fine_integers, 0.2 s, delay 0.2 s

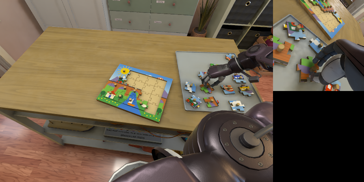R 234 -540 35, 0 0 -100, 70 72 0, 19, tips 13 23 104, 20 54 106, 5 56 105, -8 34 55, -18 33 50. Base. Head -34 55. Camera 109 -45 530, 47 -32 -82, -57 -82 0
23374,-54023,3496,11786,29099,-11,1908,1258,2301,10428,1959,5380,10557,503,5558,10485,-806,3358,5521,-1829,3278,4979,0,0,0,-6018,9578

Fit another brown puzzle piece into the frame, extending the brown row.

23356,-54021,2502,11789,29084,-22,663,1266,2951,10429,1962,4677,10462,503,4893,10487,-809,3353,5516,-1817,3277,4988,-9,-13,1,-6013,9576
